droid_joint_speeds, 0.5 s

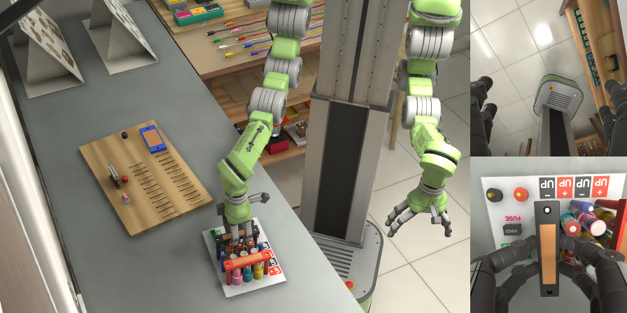R joints -1 18 59 26 47 -130 11, 606 -190 99, 0 0 -100, 81 59 0, 19, tips 18 -17 145, 18 17 145, -18 17 145, -18 -17 145. L joints 11 -16 92 39 112 157 -150, 487 275 161, 0 0 -100, 31 -95 0, 126, tips 18 74 147, 18 -74 147, -18 -74 147, -18 74 147. Torso joints 800. Base. Camera 1603 145 1415, -68 -23 -70, -31 95 -1

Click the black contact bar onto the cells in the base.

[0.00, -0.02, 0.15, -0.04, 0.07, -0.11, 0.08, 0.97, 0.000, 0.000, 0.000, 0.000, 0.000, 0.000, 0.000, 0.000, 0.000, 0.000, 0.000, 0.000, 0.01, -0.03, 0.03, 0.01, 0.00, 0.00, -0.01, 0.00, 0.000, 0.000, 0.000, 0.000, 0.000, 0.000, 0.000, 0.000, 0.000, 0.000, 0.000, 0.000, 0.000, 0.000, 0.000, 0.000]
